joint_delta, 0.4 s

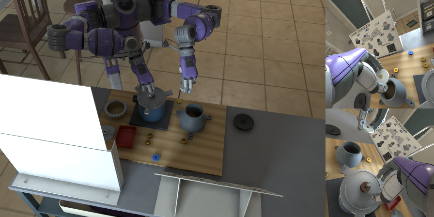R joints 142 35 -107 117 70 -69 80, 505 -48 192, 0 0 -100, 99 15 0, 43, tips 15 18 124, 23 76 125, 6 76 125, -10 40 66. L joints 127 35 -82 92 71 -78 48, 603 94 255, 0 0 -100, -98 17 0, 39, tips 15 -20 125, 23 -74 125, 7 -74 125, -10 -42 56. Torso joints 423. Base. Camera 1389 -338 1148, -60 25 -76, 38 93 1

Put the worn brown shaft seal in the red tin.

R475466497496471506526500t500500500m500501500r500500500 L501500500501499500501485t501491499i500505499m500504499r500500500 B500500500
